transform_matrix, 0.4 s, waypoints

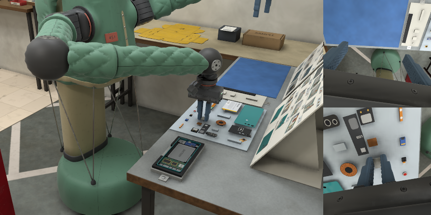R 723 -168 25, 0 0 -100, -99 -17 0, 15. L 694 316 317, 0 0 -100, 0 -100 0, 110. Camera 1212 -1103 600, -52 72 -46, 80 60 3
right matrix: 0.171 -0.985 0.003 0.723 -0.985 -0.171 0.004 -0.168 -0.003 -0.004 -1.000 0.025; gripper: 0.015
left matrix: 1.000 0.000 -0.002 0.694 0.000 -1.000 0.001 0.316 -0.002 -0.001 -1.000 0.317; gripper: 0.110

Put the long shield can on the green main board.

right matrix: 0.171 -0.985 0.000 0.723 -0.985 -0.171 0.001 -0.168 -0.001 0.000 -1.000 0.041; gripper: 0.013
left matrix: 1.000 0.001 -0.003 0.694 0.001 -1.000 0.001 0.316 -0.003 -0.001 -1.000 0.316
